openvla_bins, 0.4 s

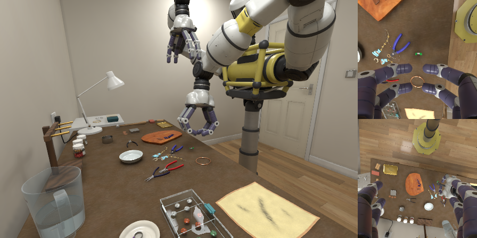R 25 -385 1043, 2 97 24, 60 18 -78, 202, tips 29 -117 235, 29 116 235, -29 116 235, -29 -116 235. L 92 86 861, -10 99 3, 93 9 35, 26, tips 29 26 211, 29 -26 210, -29 -26 210, -29 26 211. Camera 381, -2 -97 -24

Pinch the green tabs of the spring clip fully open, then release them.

128 128 128 128 128 128 255 128 128 128 128 128 128 128 128 128 128 128 128 125 161 142 125 131 127 33 128 128 128 128 128 128 128 128 128 128 128 128
